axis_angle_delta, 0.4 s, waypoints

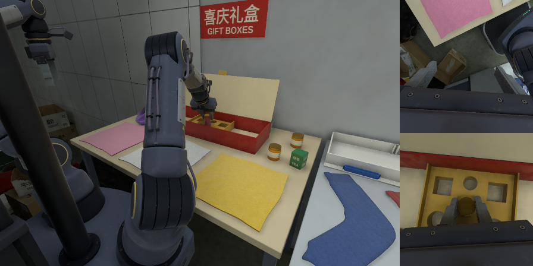R 657 -46 76, 55 2 -84, 4 -100 0, 31. L 251 380 304, 0 0 -100, -64 -77 0, 110. Base. Camera -185 -408 433, 81 39 -44, 42 -91 -3

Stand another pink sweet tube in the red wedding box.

right position: 0.0 0.0 -1.1; rotation: 0.63 -0.76 0.15 0.1; gripper: 2.3
left position: 0.0 0.0 0.0
base: 0.0 0.0 0.0
